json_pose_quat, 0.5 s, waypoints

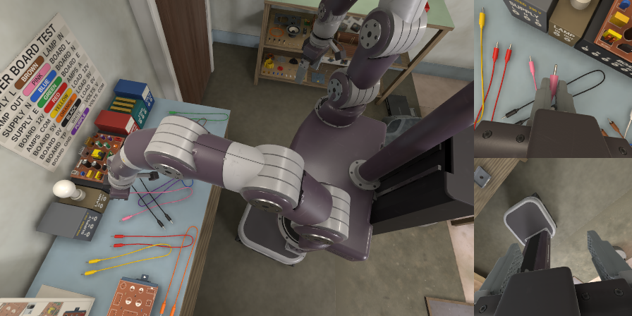R 190 -354 294, 0 0 -100, -34 -94 0, 94. L 617 297 156, 38 23 -90, 49 -87 -1, 11. Base. Camera 194 350 872, 15 -42 -90, -92 -39 4
{"right": {"position": [0.190, -0.354, 0.294], "rotation": [0.002, 0.985, -0.172, -0.002], "gripper": 0.094}, "left": {"position": [0.617, 0.297, 0.156], "rotation": [0.063, -0.943, -0.245, -0.217], "gripper": 0.011}, "base": [0.000, 0.000, 0.000]}

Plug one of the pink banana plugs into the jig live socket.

{"left": {"position": [0.608, 0.279, 0.261], "rotation": [0.029, -0.965, -0.097, -0.242], "gripper": 0.000}}
